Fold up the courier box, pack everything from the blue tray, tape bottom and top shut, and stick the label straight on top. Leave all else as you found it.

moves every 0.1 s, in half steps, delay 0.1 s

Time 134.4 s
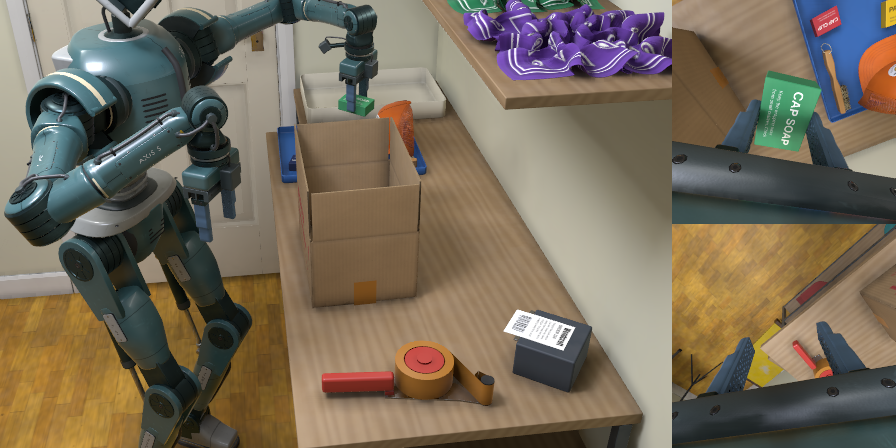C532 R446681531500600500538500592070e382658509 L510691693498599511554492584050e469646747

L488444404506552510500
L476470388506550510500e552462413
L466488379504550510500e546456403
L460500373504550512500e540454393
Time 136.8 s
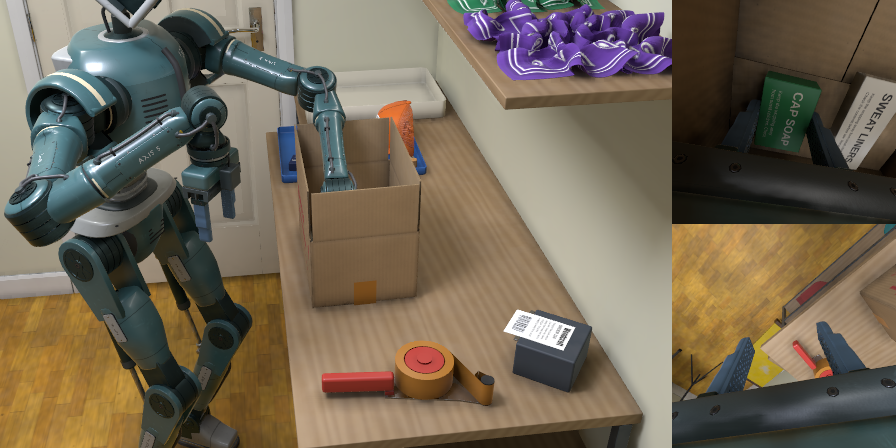C532 R446680532500600500538500592070e382658509 L499754595501600499599499514050e486671663

hold
L500512504502500502510
hold
L500510502
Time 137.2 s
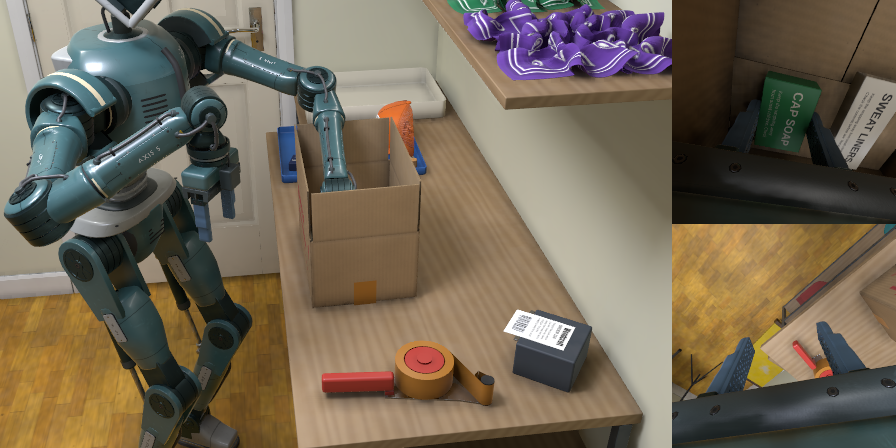C532 R446681532500600500538500592070e382658509 L499754595500600500599500514052e486671663

hold
hold
hold
L500490500
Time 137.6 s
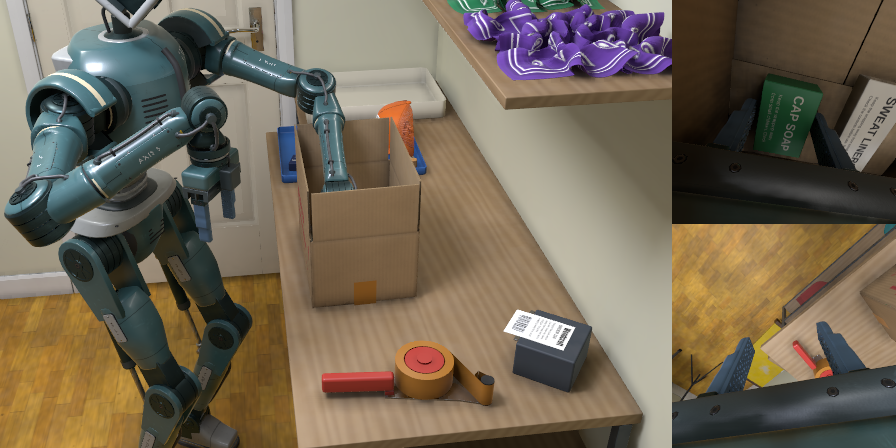C532 R446681531500600500538500592070e382658509 L498755595500600500599500514060e486672663

L502444500
L502394502
L502366504e521420528
L502366510e516420526
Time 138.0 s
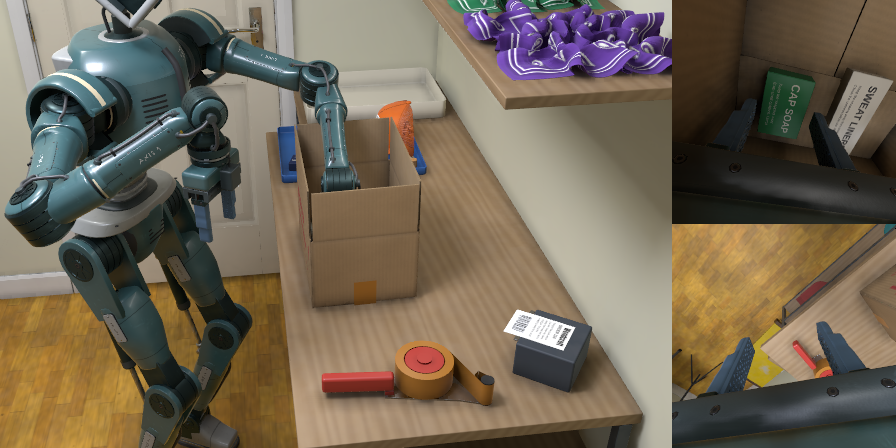C532 R446681531500600500538500592070e382658509 L498741596500600500599500514060e489662667

Re500498500 L502374524500500500500e515424540
L501384544
L501394570
L502404590
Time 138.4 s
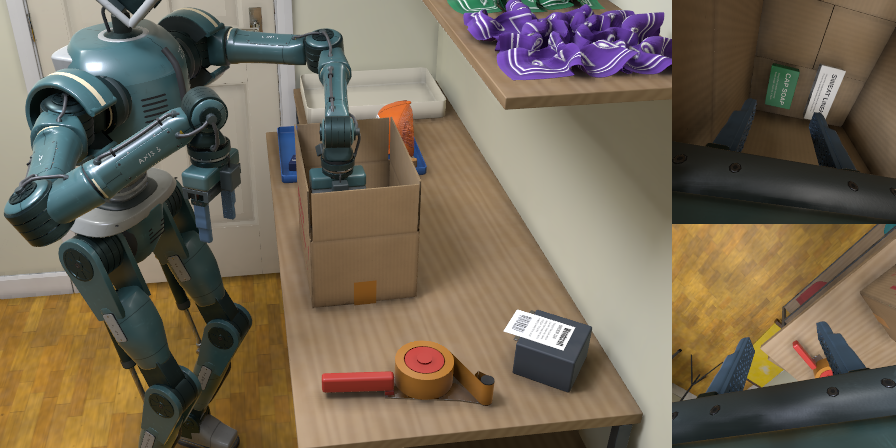C532 R446681531500600500538500592070e382657509 L498718600500600500599500514060e491650674

L502410600
L502412604502500500500e494454602
L504416606e486458600
L506422608e478464602
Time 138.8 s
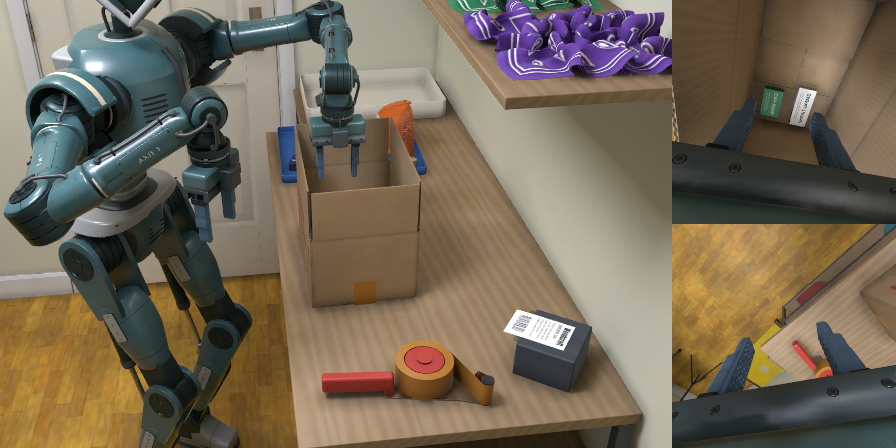C532 R446681531500600500538500592070e382657509 L498698620500600500599500515060e492640695

L512438612502492500500e472478605
L520456618502484500500e466492609
L530476623502474502500e462508607
L536490629502468502500e456518603
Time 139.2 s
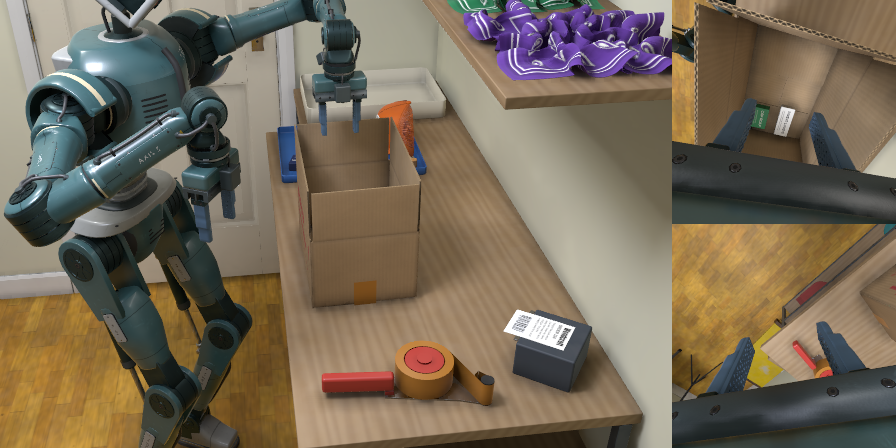C532 R446681531500600500538500592070e382658509 L500685643501600500598499520060e486635717

L540498631502466500500e450522597
L538504629502466500500e446524589
L534516621502466500500
L526532614502466500500
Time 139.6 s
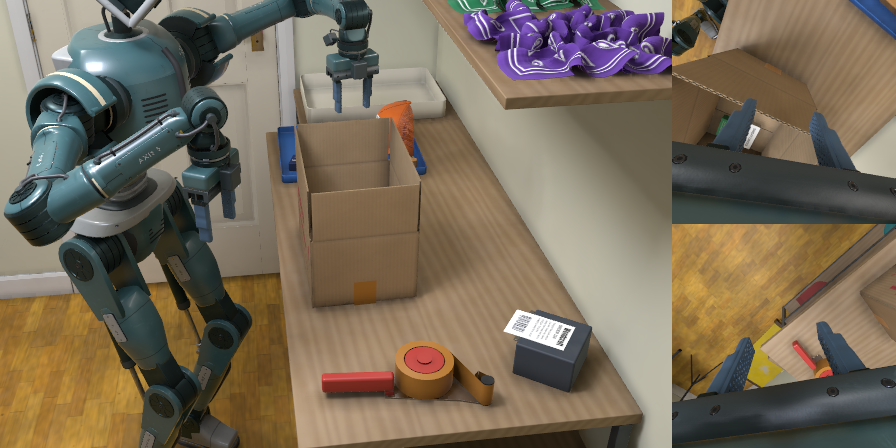C532 R446681531500600500538500592070e382657509 L509684673500600500589500545060e473641741

L514558602502464500500
L504580592500460500500
L496598582500458500500
L489606578502456498500
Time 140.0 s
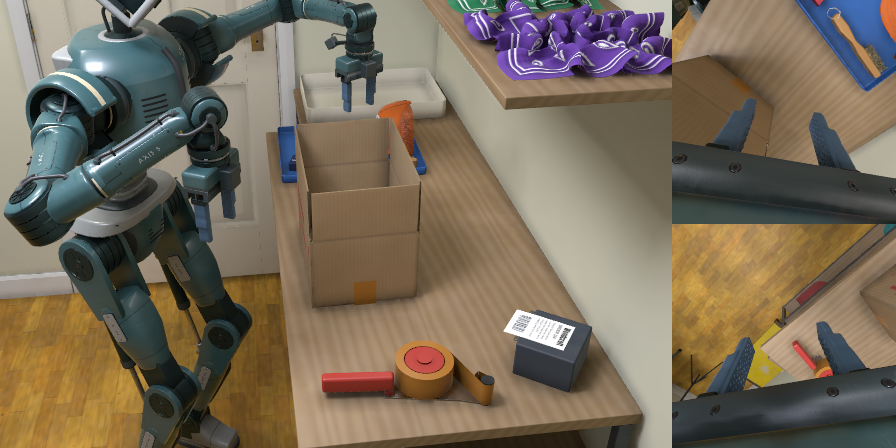C532 R446681531500600500538500592070e382657509 L511698694500600499574501567060e462649753

L487604580502458498500
L486594586500458500500
L484576598500462500500
L482560608502468500500
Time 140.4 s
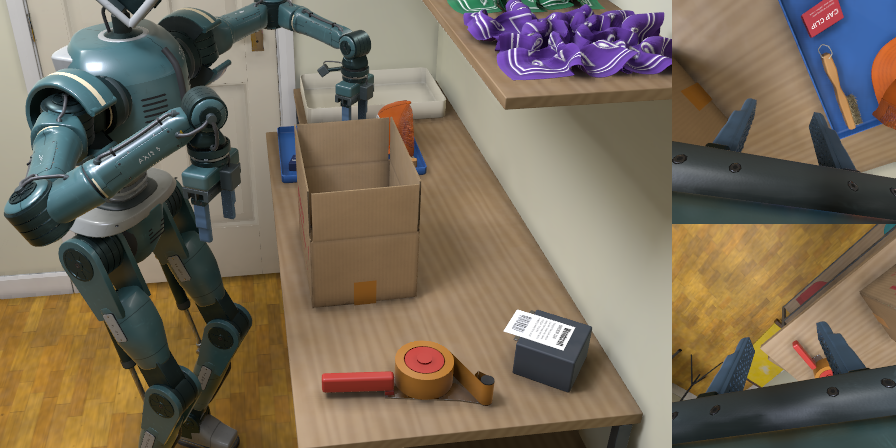C532 R446681531500600500538500592070e382657509 L508719712500600499550501587060e450655761

L480546620502472500500e428514527
L480536626500474500500e424516525
L480530630500474498500e428514521
L480530630500474500500e440508515
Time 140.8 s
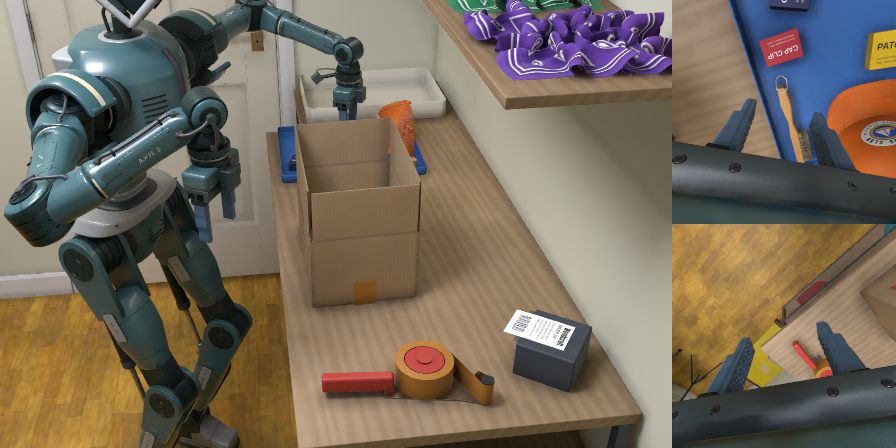C532 R446681531500600500538500592070e382658509 L505727733500600500533500594060e439657765

L478532630502472500500e456510509
L478530630502472500500
L478530630502472500500
L480528622500474500500
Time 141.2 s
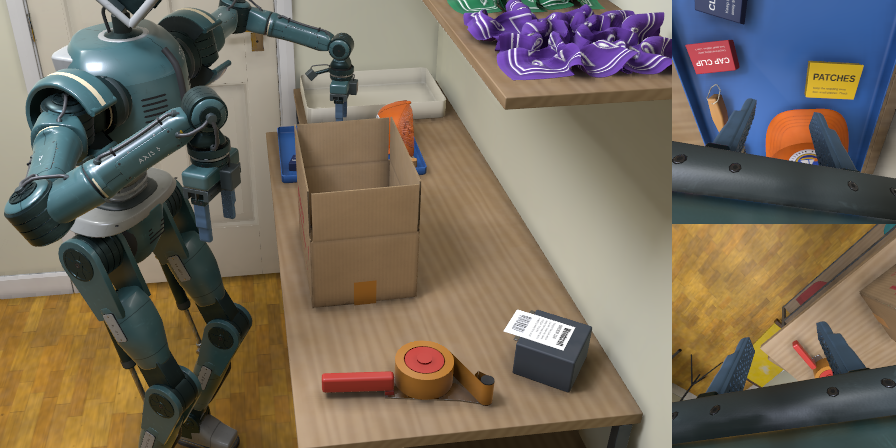C532 R446681531500600500538500592070e382657509 L500735764500600500512500599060e427659767

L487518576
L497506528502496500500
hold
L502498498
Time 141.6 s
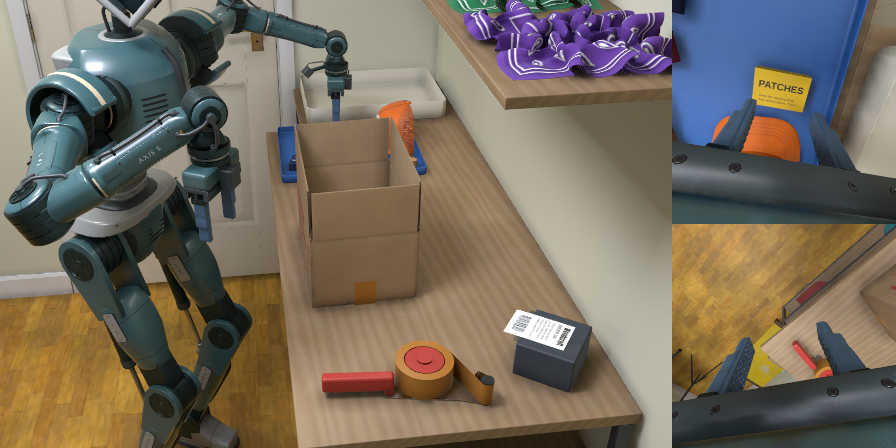C532 R446681532500600500538500592070e382657509 L497738778500600499502501600060e427659767

L500504498500500500534
L502522496500498500500
L502540494
L502550492500498500500
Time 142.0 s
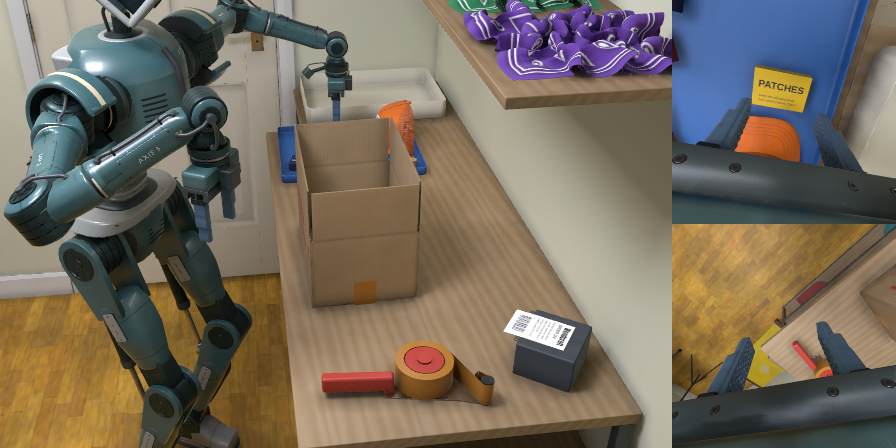C532 R446681531500600500538500592070e382657509 L498741777500600500502500600078e429658767

L502548494
L502542496
L502536498
L500534498
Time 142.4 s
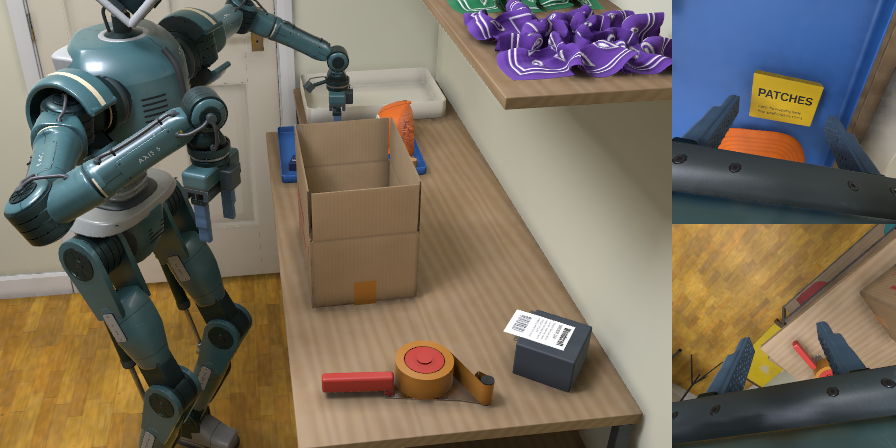C532 R446681531500600500538500592070e382657509 L498750776500600500501500600094e434658766

L500530498
L500520500
hold
hold
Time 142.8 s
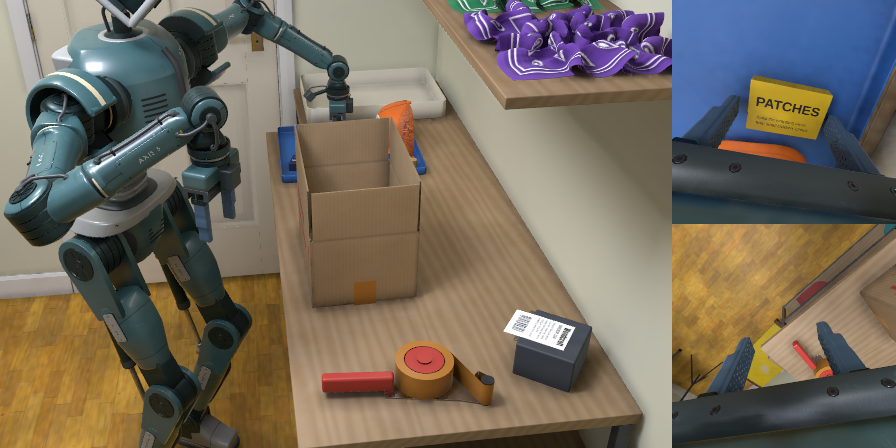C532 R446681531500600500538500592070e382657509 L498756776500600500501500600094e438658765

hold
L500500500500500500497
hold
L500500500500500500497
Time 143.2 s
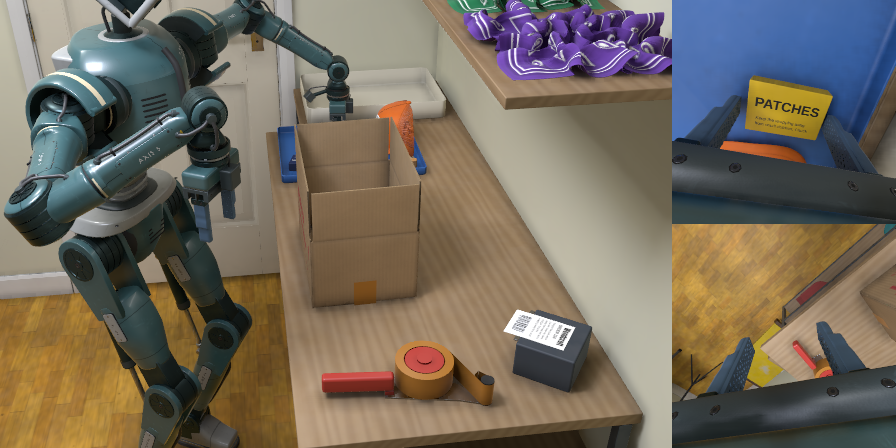C532 R446681531500600500538500592070e382657509 L498756776500600500501500600091e437658765

hold
L500500498500500500497
hold
L500500500500500500497
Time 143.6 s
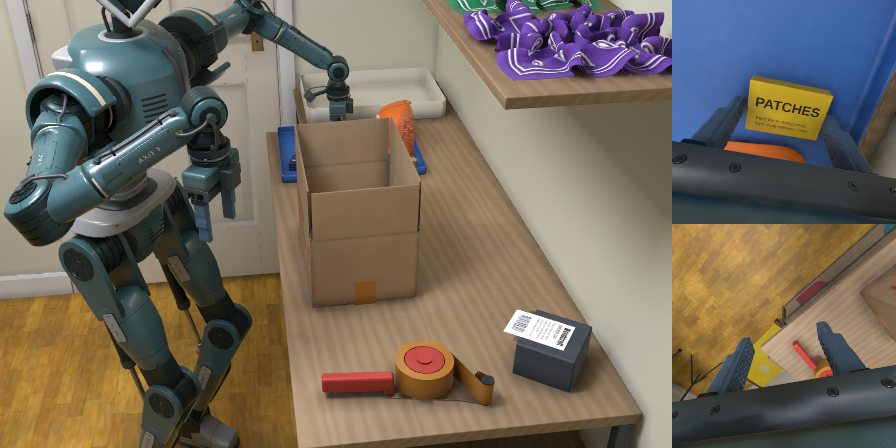C532 R446681531500600500538500592070e382657509 L498756776500600500501500600085e437658765

hold
L500500500500500500497
L500500500
L500500500500500500497
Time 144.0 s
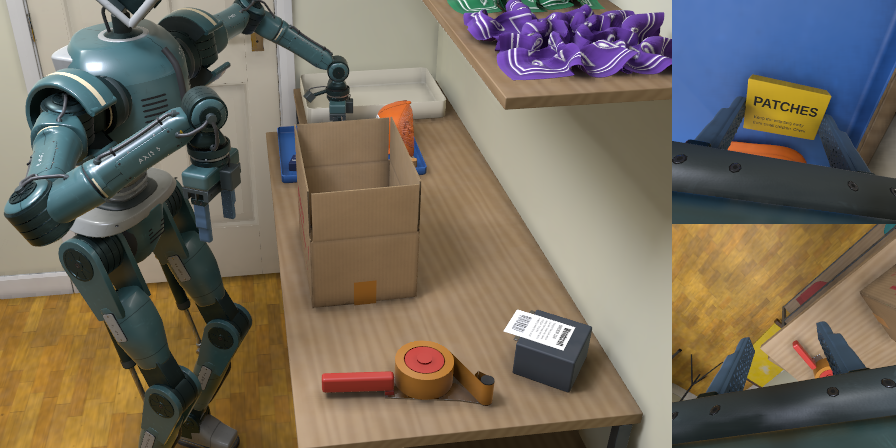C532 R446681531500600500538500592070e382657509 L498756776500600500501500600079e437658765

hold
L500500500500500500497
L500500500500500500497
L500500500500500500497
hold
L500500500500500500497
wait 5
L498500502
hold
hold
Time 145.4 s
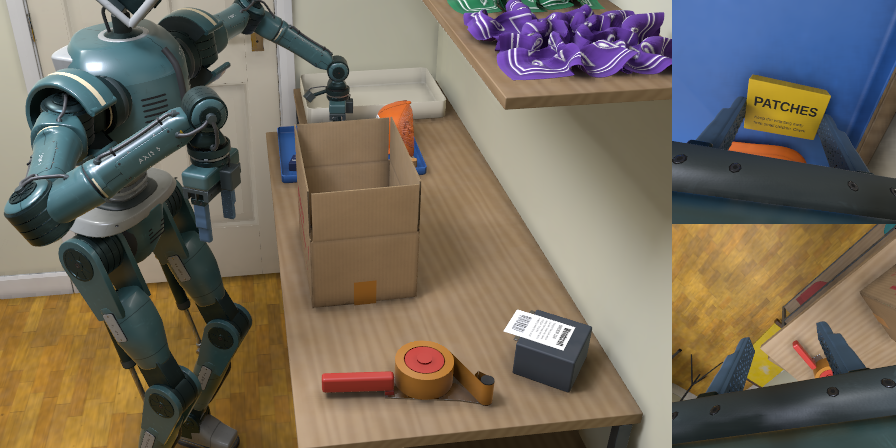C532 R446681531500600500538500592070e382657509 L498756776500600500501500600078e437658765

hold
L502450490
L506404478
L511402442500498500500
L516432404500496500500
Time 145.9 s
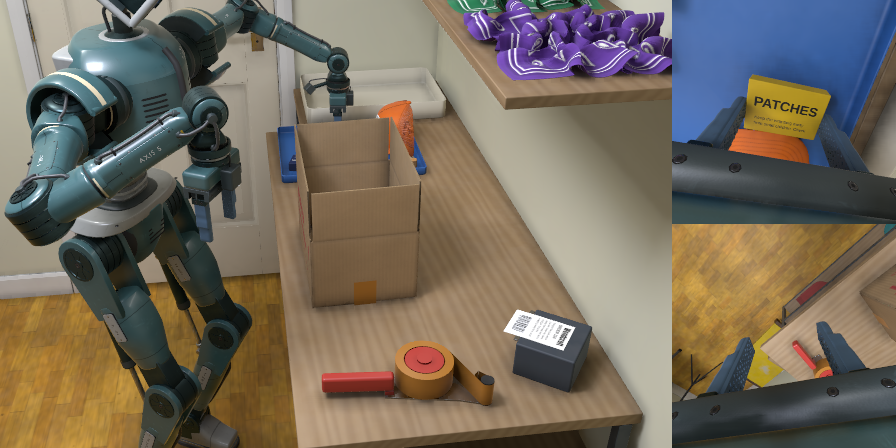C532 R446681532500600500538500592070e382657509 L499746774500600500501500600078e432658767

L522454378
L522460372500498500500
L520462368500498500500
L520460368500496500500
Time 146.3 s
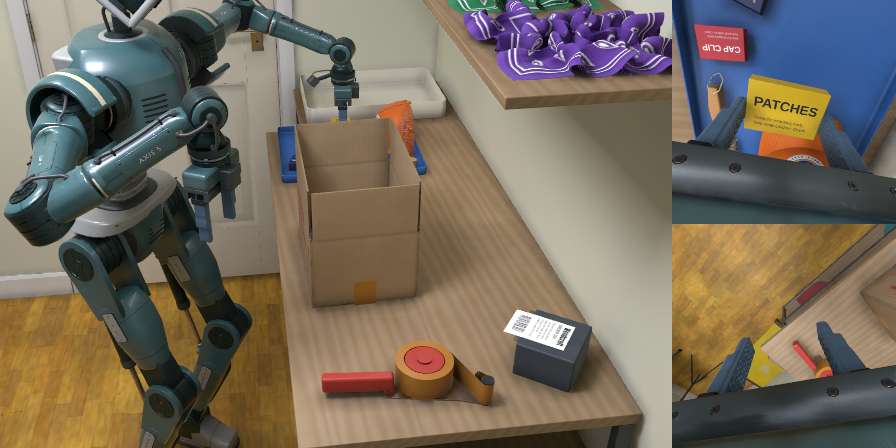C532 R446681531500600500538500592070e382657509 L503733748500600500499500600078e435656766

L522460368
L522458370498496500500
L520448380
L516434392502496500500
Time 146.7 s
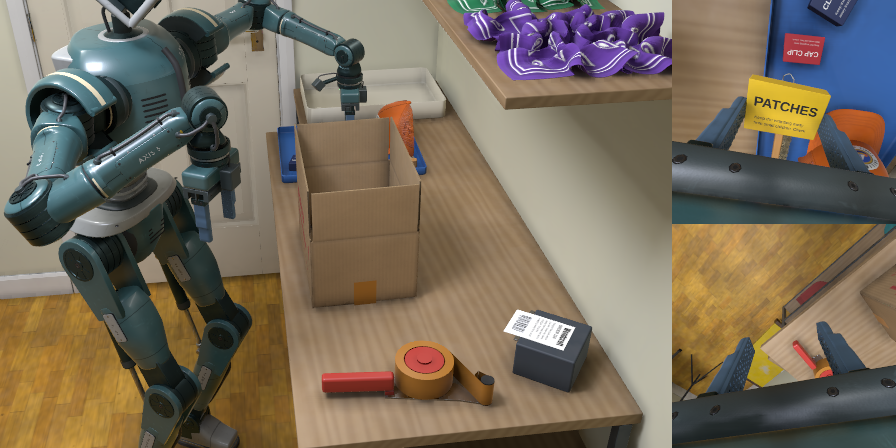C532 R446681531500600500538500592070e382657509 L507724721500600500496500600078e448655761

L514416406506496502500
L512402418510496502500
L513390428510496502500e565470453
L511384432510496502500e563458449
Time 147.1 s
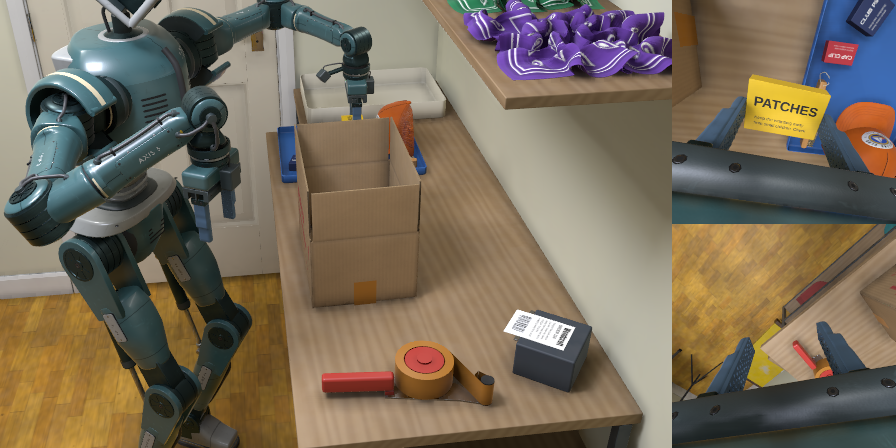C532 R446681531500600500538500592070e382657509 L510705702500600506493494600078e462651753

L509388430512496502500
L509402422512496502500
L506426408510496502500
L504450394508496502500
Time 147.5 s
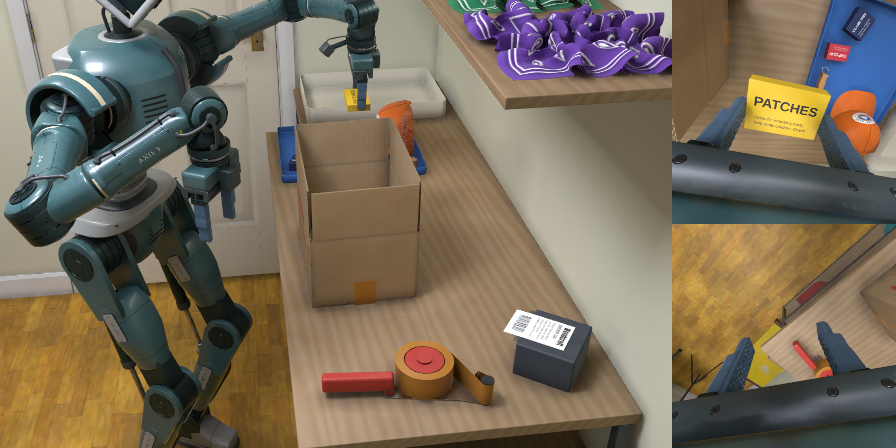C532 R446681531500600500538500592070e382658509 L512683686498599514490486599078e476641739

L500474378508498500500e556448395
L500494368508498500500e546440385
L500504366508496500500e538448375
L500514368508496502500e532472371
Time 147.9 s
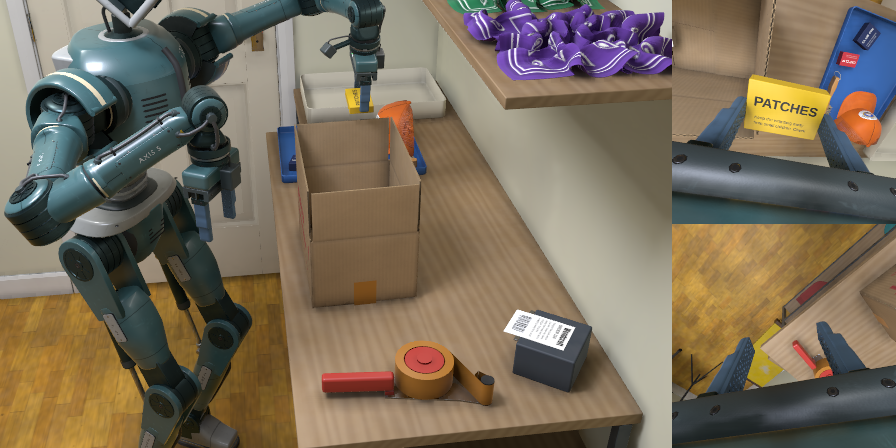C532 R446681531500600500538500592070e382658509 L512678661497598520488480597078e486631715

L504532374500498500500e526496384
L506552380492500498500
L510574388486500498500
L514590394482500498500
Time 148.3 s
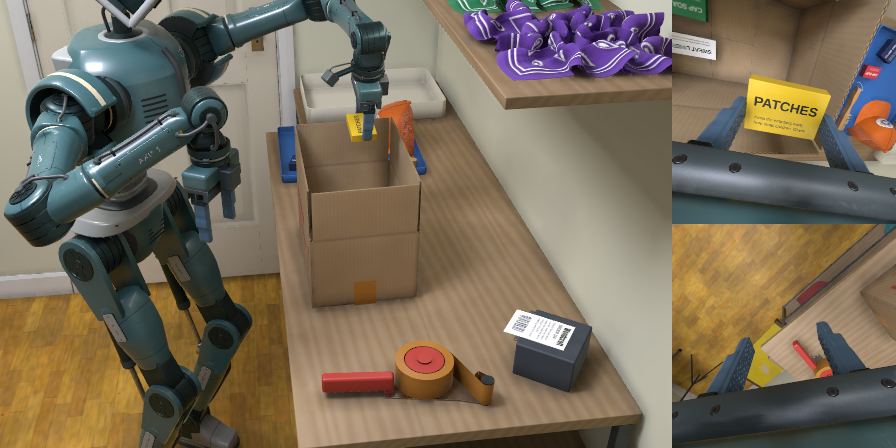C532 R446681531500600500538500592070e382657509 L513685635497598520486480597078e491633692

L516598396480500496500
L516600398480500496500
L514602406480500496500
L512608416482500498500
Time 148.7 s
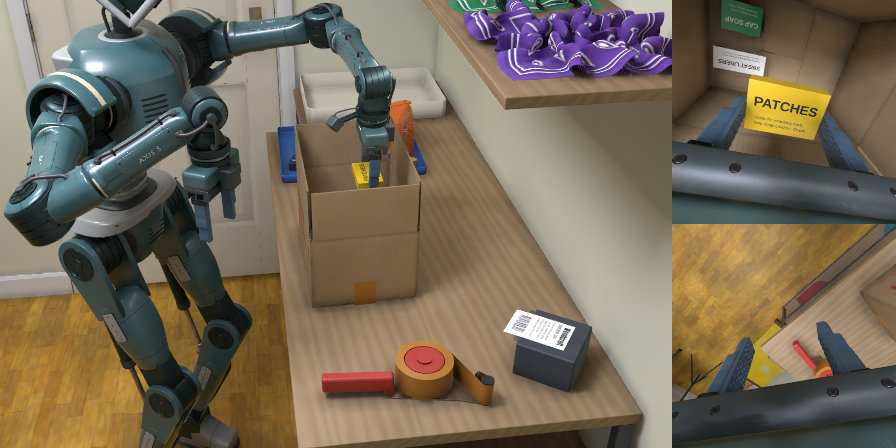C532 R446681531500600500538500592070e382657509 L516705613499600507486492599078e492646677

L509618438488500498500
L507626460494500498500
L504634480
L502634494e483572472
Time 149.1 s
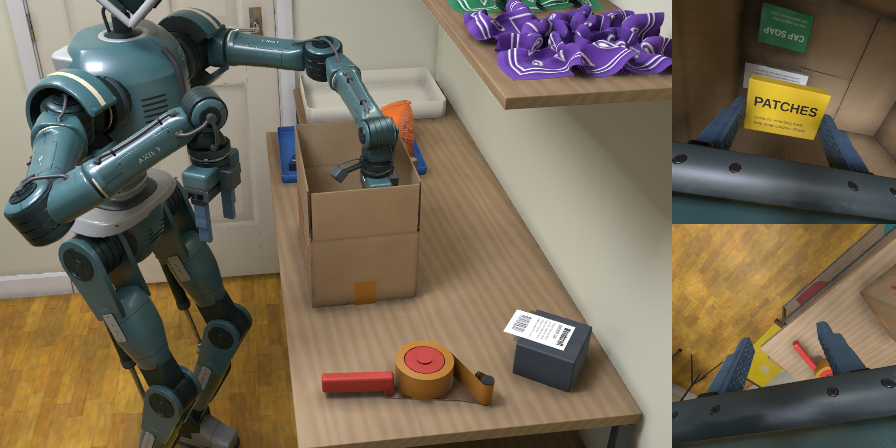C532 R446681531500600500538500592070e382657509 L518726602499600501485499599078e490657669

L500608500e484556480
L500572502e488538488
L500534502
L500512502
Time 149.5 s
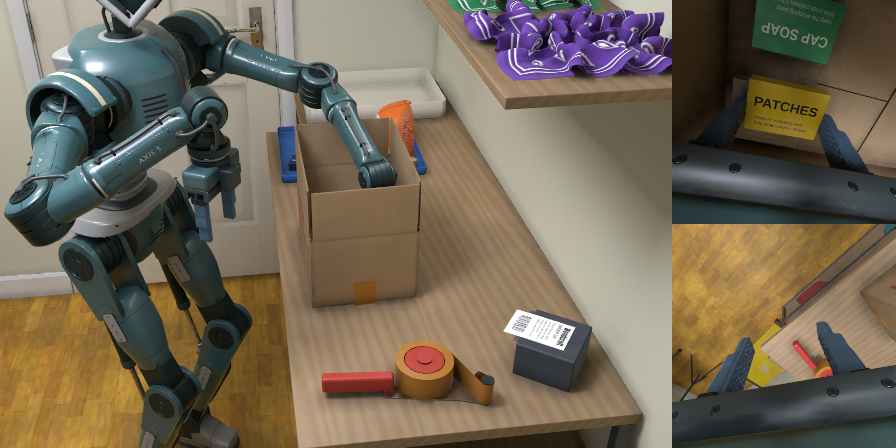C532 R446681531500600500538500592070e382658509 L518748600500600500486500599078e487669664

L500508502
hold
L500508502498500500510
hold
hold
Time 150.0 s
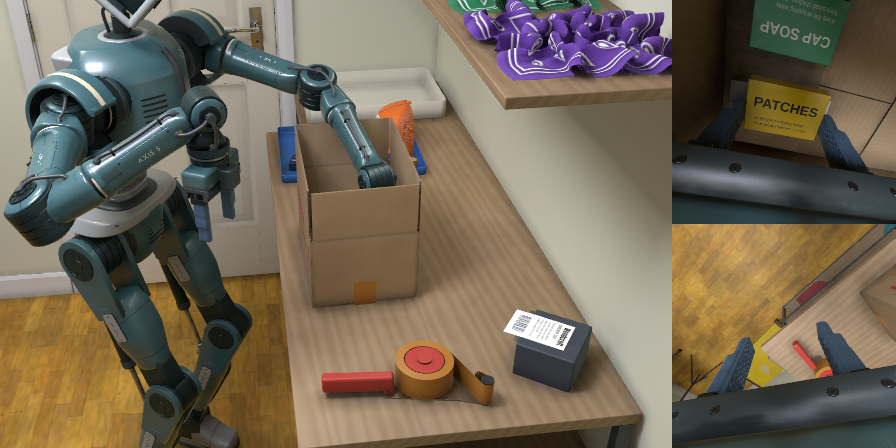C532 R446681532500600500538500592070e382658509 L518748600500600500485500599079e487670664

hold
hold
hold
L502490500
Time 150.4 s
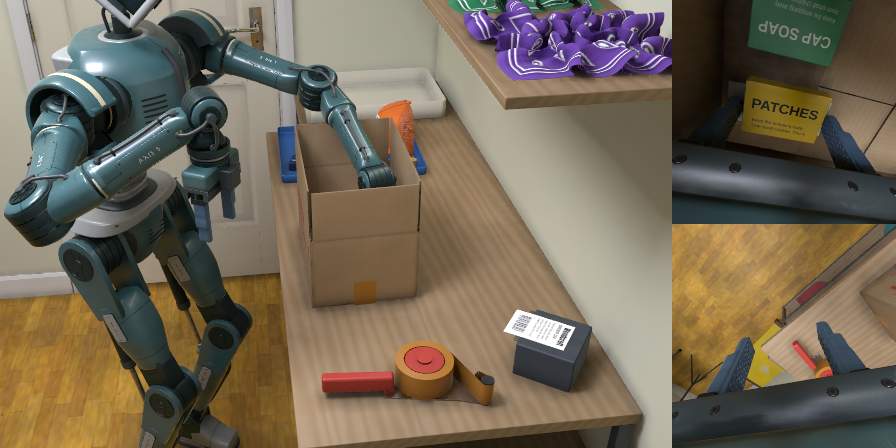C532 R446681531500600500538500592070e382658509 L518749601500600500485500599088e487670664

L502444500
L502392502
L502364506e521420528
L498364514
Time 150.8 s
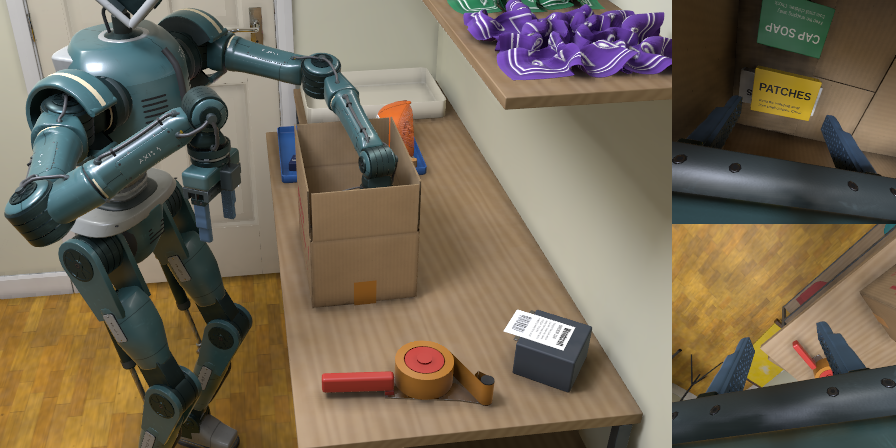C532 R446681531500600500538500592070e382658509 L519731601500600499485501599088e490660669

L495374536
L493386560
L492400584e510440592
L488408598e504444600
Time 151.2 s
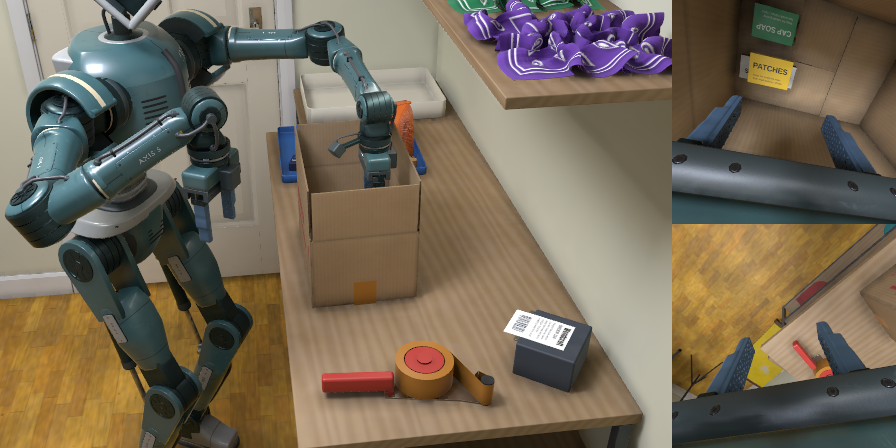C532 R446681531500600500538500592070e382658509 L517707612500600499485501599088e493646683

L484412606502500500500e494448608
L486416608
L488426612502502502500
L490440618502504502500
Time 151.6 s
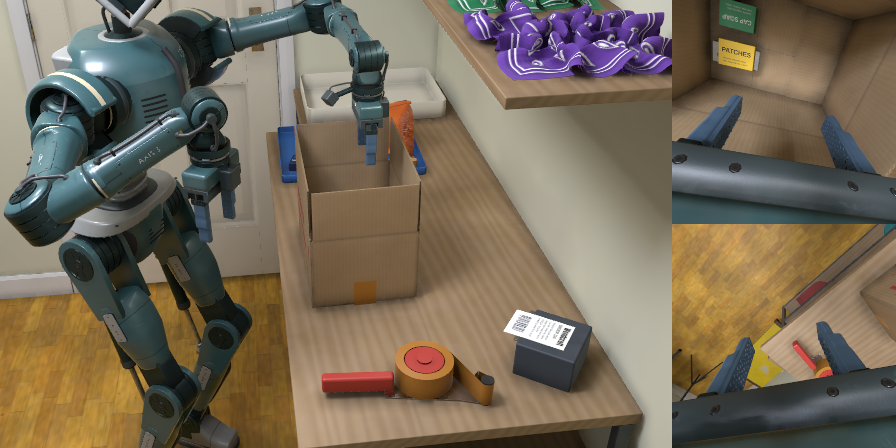C532 R446681531500600500538500592070e382658509 L514691632501600499485501599088e491638700

L494460626502506502500
L498478632500508500500
L501492638500508500500e448514611
L501502640502508502500e442518603
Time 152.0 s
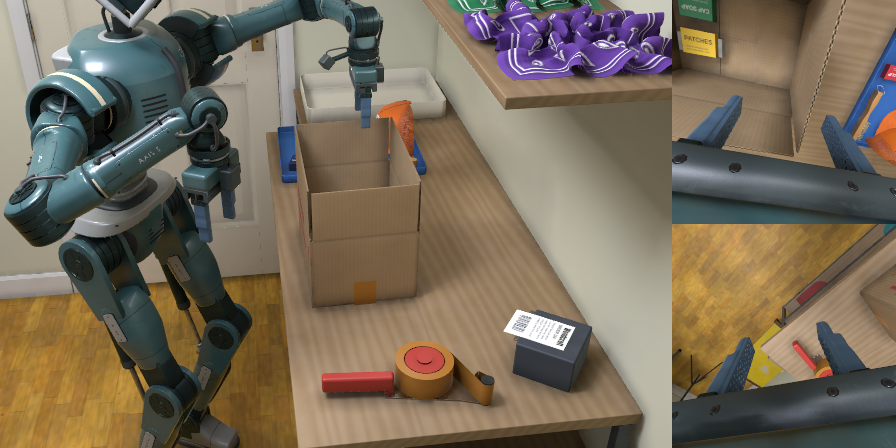C532 R446681531500600500538500592070e382658509 L512684662501600499491501600088e481638730

L494514632502510502500e438528595
L486530620502510500500e434536587
L474554604502510500500
L464576589502510500500
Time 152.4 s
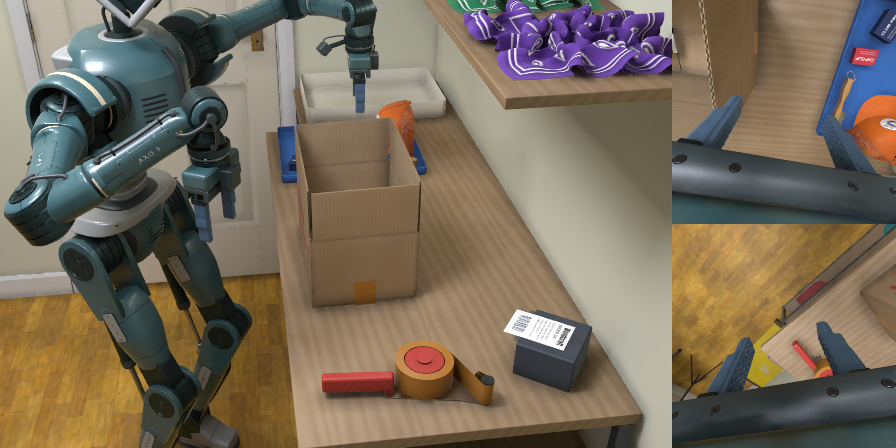C532 R446681531500600500538500592070e382658509 L509690687500600500498500600088e467645748

L453594577500510500500
L447602571500510502500
L443602569500510502500
L441600571500510500500
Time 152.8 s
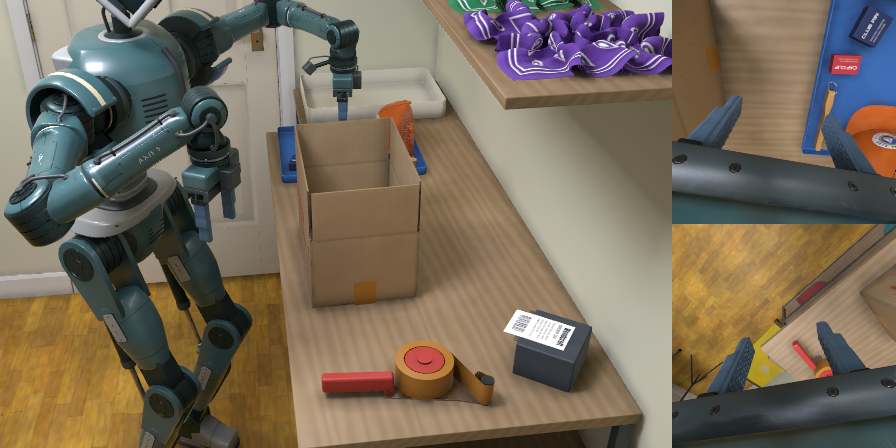C532 R446681531500600500538500592070e382658509 L500708700500600500505500600088e455652758

L437590579502512500500
L434578589502512500500e391522534
L432566597500512500500
L430558599500512500500
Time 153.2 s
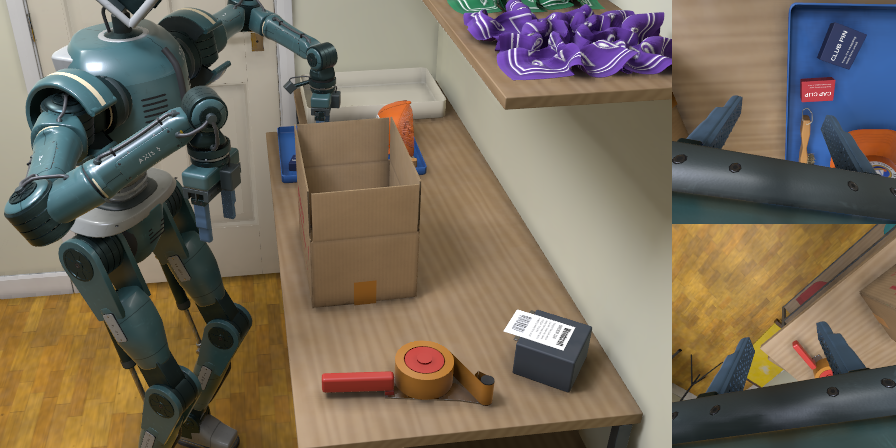C532 R446681531500600500538500592070e382657509 L487726717500600500513500599088e435657766

L426554603500512500500
L432550597500512500500e390498500
L457532563
L484512524
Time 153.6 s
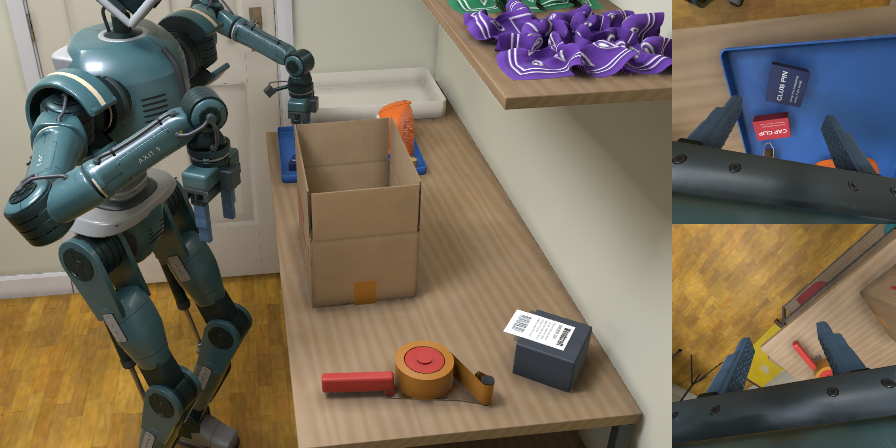C532 R446681531500600500538500592070e382657509 L473738737500600499521501598088e410658768

hold
hold
hold
hold
hold
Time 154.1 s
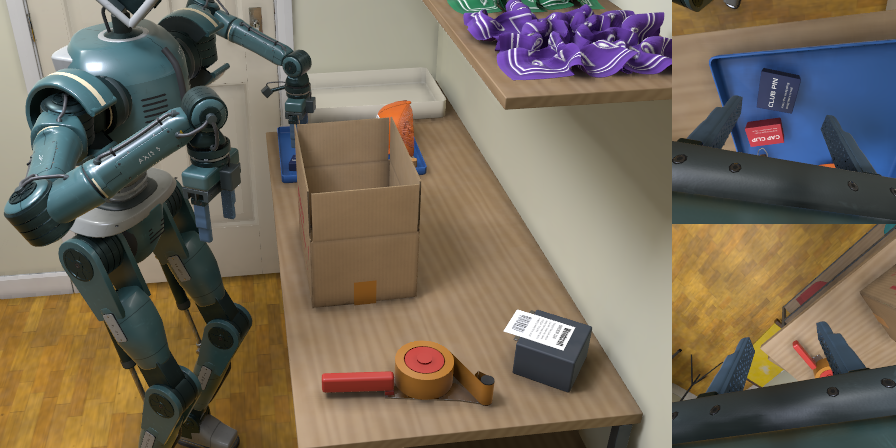C532 R446681531500600500538500592070e382657509 L472738738500600500521500598088e407658768

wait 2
L504528494500500500497
L506554488
L504564490500498500497e538508501
L502556494500498500500
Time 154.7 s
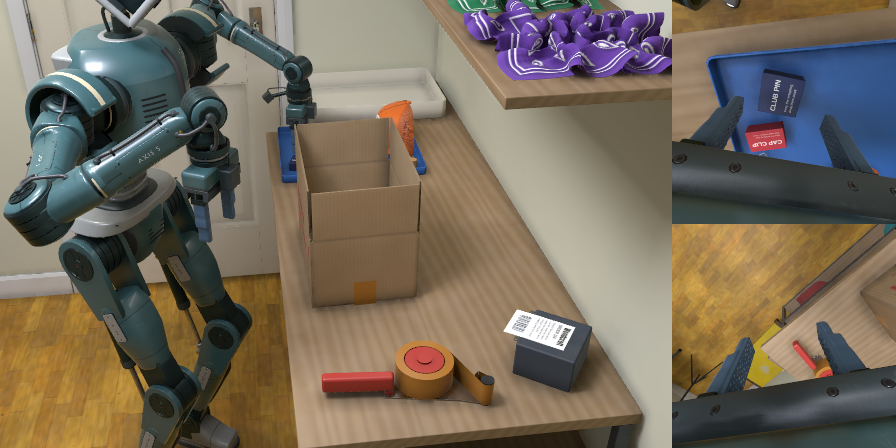C532 R446681531500600500538500592070e382658509 L473745737500600500521500598082e413658768

L500548496500498500497e538498499
L500542498500500500500e542488499
L500528500500500500497e528490499
hold
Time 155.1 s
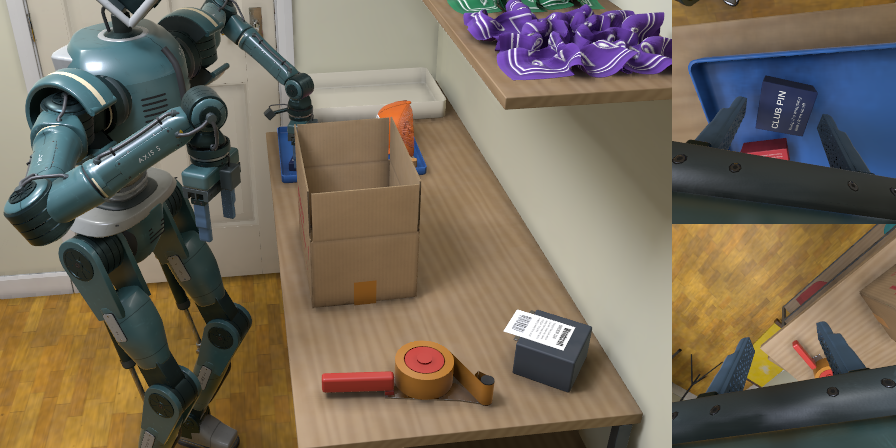C532 R446681531500600500538500592070e382658509 L473755736500600500520500598076e421657768

L500500500500500500497
hold
L500500500500500500497
hold
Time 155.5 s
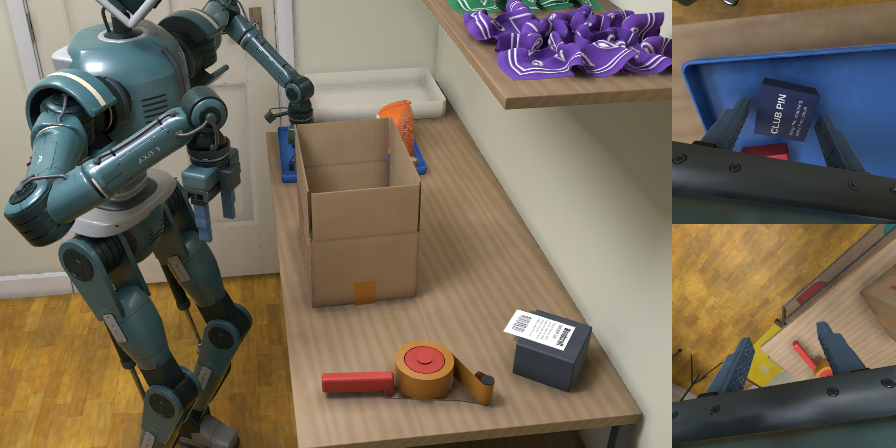C532 R446681531500600500538500592070e382658509 L473755736500600500520500598070e421657768

L500500500500500500497
hold
L500500500500500500497
hold
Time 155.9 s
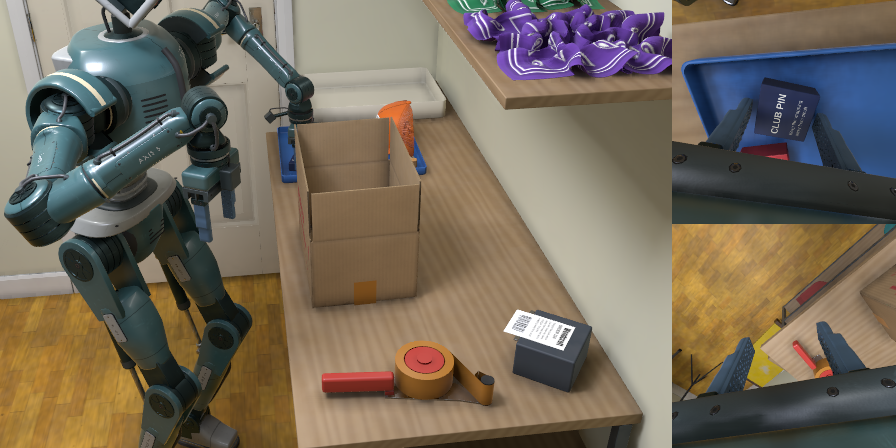C532 R446681531500600500538500592070e382658509 L473756736500600500520500598064e421657768

L500500500500500500497
hold
L500500500500500500497
hold
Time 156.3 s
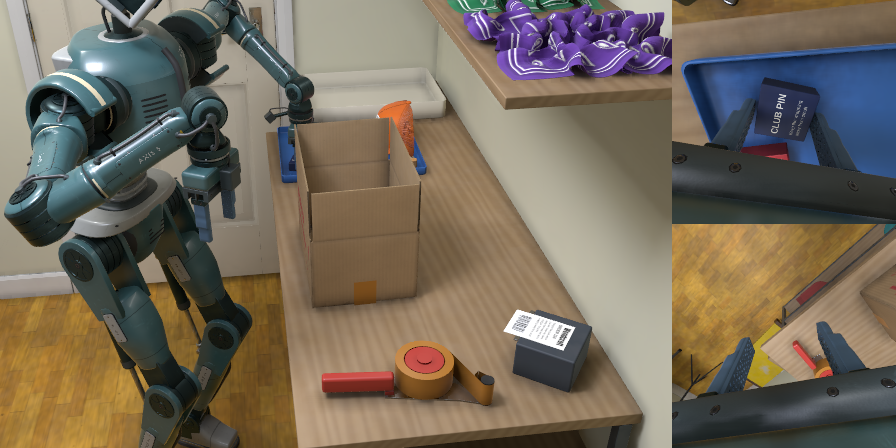C532 R446681531500600500538500592070e382658509 L473756736500600500520500598061e421657768

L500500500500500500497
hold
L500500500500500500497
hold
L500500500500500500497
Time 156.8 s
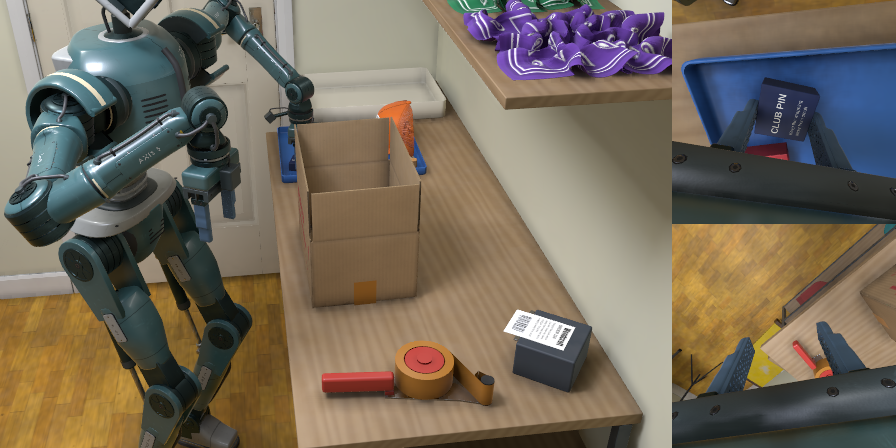C532 R446681531500600500538500592070e382658509 L473755736500600500520500598054e421657768

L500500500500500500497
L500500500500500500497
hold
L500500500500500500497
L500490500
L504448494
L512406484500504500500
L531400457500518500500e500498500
